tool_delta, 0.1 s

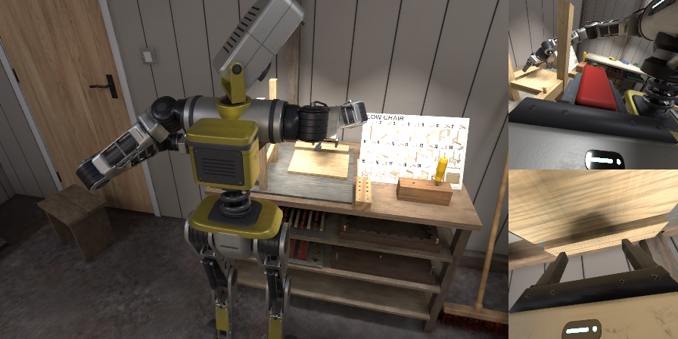R 313 779 1457, 17 78 60, -96 0 27, 100. L -176 563 1109, 100 -3 -9, -9 0 -100, 42. Base. Camera 1620, -2 53 85, 100 4 0

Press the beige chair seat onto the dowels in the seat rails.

R489509508500498500500 L501500501500500500490 B500500500
